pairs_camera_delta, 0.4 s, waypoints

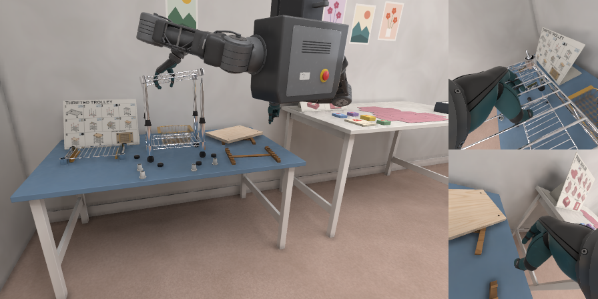R 289 -176 1557, -7 92 38, 39 -32 86, 25, tips 15 19 124, 15 75 126, 6 44 74, -10 40 66. L -311 -339 1336, 0 86 50, 96 -14 24, 46, tips 17 -17 123, 21 -82 125, 4 -75 125, -12 -83 121. Base. Camera 529, 2 -94 -34

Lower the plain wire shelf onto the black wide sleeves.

R: position x=+4 y=+1 z=-2 rotation rx=-0.1 ry=+0.1 rz=-0.1 grip=-1 thumb thumb_x=+0 thumb_y=+0 thumb_z=+0 index index_x=+0 index_y=+0 index_z=+0 middle middle_x=+0 middle_y=+0 middle_z=-1 ring ring_x=+0 ring_y=+0 ring_z=-1 | L: position x=+8 y=+31 z=+1 rotation rx=-0.3 ry=+0.1 rz=-1.6 grip=-14 thumb thumb_x=-1 thumb_y=-12 thumb_z=+0 index index_x=+0 index_y=+9 index_z=+0 middle middle_x=+0 middle_y=-2 middle_z=+0 ring ring_x=+0 ring_y=+4 ring_z=+0
